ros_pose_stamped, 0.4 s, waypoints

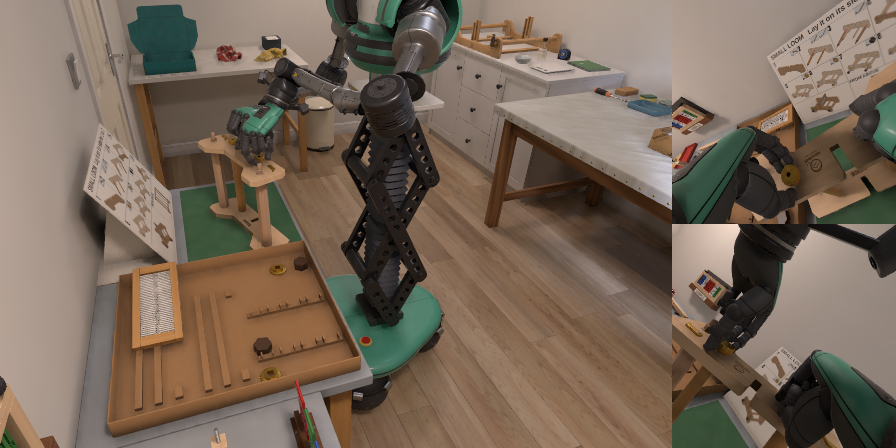R 439 40 239, 54 34 -77, 64 42 64, 0, tips 21 44 80, 17 50 125, 6 44 74, -10 41 66, -22 39 59. L 403 151 247, -1 2 -100, -92 -39 0, 26, tips 11 -25 125, 24 -67 126, 6 -63 125, -10 -40 66, -21 -39 59. Base. Camera 565 1252 750, -27 -80 -54, -95 32 0
right_pose: {position: {x: 0.4386, y: 0.0403, z: 0.2386}, orientation: {x: 0.448, y: 0.827, z: 0.297, w: 0.165}}
right_gripper: {position: 0.0000}
right_thumb: {thumb_x: 0.0210, thumb_y: 0.0442, thumb_z: 0.0803}
right_index: {index_x: 0.0168, index_y: 0.0504, index_z: 0.1252}
right_middle: {middle_x: 0.0064, middle_y: 0.0435, middle_z: 0.0742}
right_ring: {ring_x: -0.0097, ring_y: 0.0406, ring_z: 0.0660}
right_little: {little_x: -0.0224, little_y: 0.0385, little_z: 0.0595}
left_pose: {position: {x: 0.4028, y: 0.1512, z: 0.2471}, orientation: {x: -0.833, y: 0.554, z: 0.010, w: 0.005}}
left_gripper: {position: 0.0256}
left_thumb: {thumb_x: 0.0110, thumb_y: -0.0248, thumb_z: 0.1245}
left_index: {index_x: 0.0241, index_y: -0.0672, index_z: 0.1260}
left_middle: {middle_x: 0.0058, middle_y: -0.0635, middle_z: 0.1255}
left_ring: {ring_x: -0.0099, ring_y: -0.0401, ring_z: 0.0659}
left_little: {little_x: -0.0215, little_y: -0.0387, little_z: 0.0594}
base: {forward: 0.0000, left: 0.0000, turn_left: 0.000}

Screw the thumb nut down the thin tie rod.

right_pose: {position: {x: 0.4381, y: 0.0425, z: 0.2235}, orientation: {x: 0.450, y: 0.831, z: 0.287, w: 0.158}}
right_thumb: {thumb_x: 0.0211, thumb_y: 0.0443, thumb_z: 0.0808}
right_index: {index_x: 0.0184, index_y: 0.0421, index_z: 0.1217}
right_middle: {middle_x: 0.0064, middle_y: 0.0434, middle_z: 0.0749}
right_ring: {ring_x: -0.0097, ring_y: 0.0406, ring_z: 0.0659}
right_little: {little_x: -0.0222, little_y: 0.0385, little_z: 0.0601}
left_pose: {position: {x: 0.4024, y: 0.1511, z: 0.2400}, orientation: {x: -0.613, y: 0.790, z: 0.012, w: -0.004}}
left_gripper: {position: 0.0065}
left_thumb: {thumb_x: 0.0159, thumb_y: -0.0343, thumb_z: 0.1230}
left_index: {index_x: 0.0231, index_y: -0.0610, index_z: 0.1247}
left_middle: {middle_x: 0.0058, middle_y: -0.0591, middle_z: 0.1239}
left_ring: {ring_x: -0.0099, ring_y: -0.0401, ring_z: 0.0649}
left_little: {little_x: -0.0215, little_y: -0.0397, little_z: 0.0584}
